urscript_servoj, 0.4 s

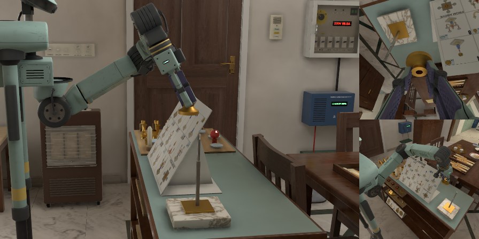R joints 1 118 67 95 87 104 101, 578 -407 308, 44 -15 -89, 33 94 0, 28. Torso joints 619. Base. Camera 204 -1595 515, 28 94 -21, 96 -28 2
servoj([0.0146, 2.0648, 1.1737, 1.6496, 1.5184, 1.8188, 1.7643])
rq_move(196)
set_torso([0.619])
set_base([0.000, 0.000, 0.0000])

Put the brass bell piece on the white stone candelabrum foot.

servoj([0.2808, 2.0538, 1.3316, 1.4120, 1.6106, 1.7703, 1.8060])
rq_move(208)
